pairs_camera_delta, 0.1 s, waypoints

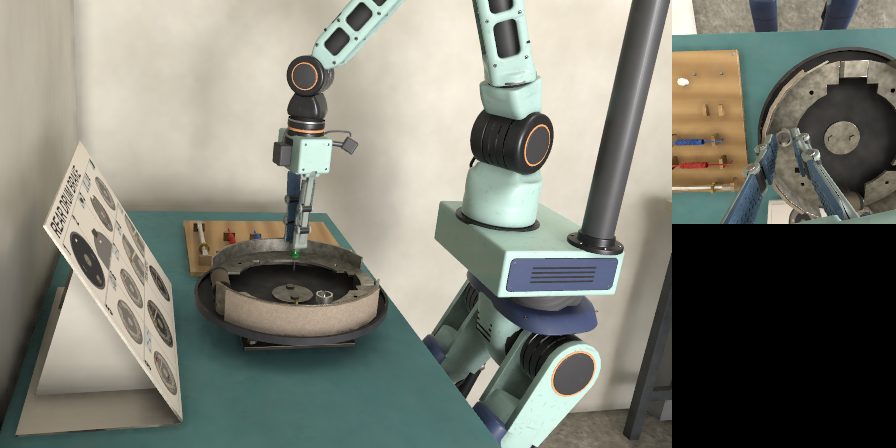R -72 17 1206, -11 94 31, 47 33 -82, 24. Base. Camera 514, 9 -94 -32

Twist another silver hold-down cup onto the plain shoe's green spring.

position x=+0 y=+0 z=+1 rotation rx=+0.1 ry=-0.1 rz=-0.1 grip=-14 | base forward=+0 left=+0 turn_left=+0.0
